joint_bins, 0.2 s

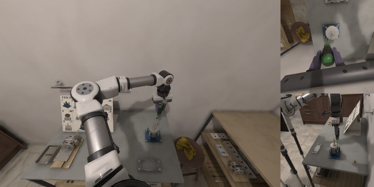R joints -23 109 88 105 71 87 -76, 653 -248 271, -1 0 -100, 9 100 0, 33. Torso joints 665. Base. Camera 255 -20 713, 79 -19 -58, -23 -97 0

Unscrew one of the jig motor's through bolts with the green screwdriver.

128 130 129 129 127 127 40 55 128 128 128 128
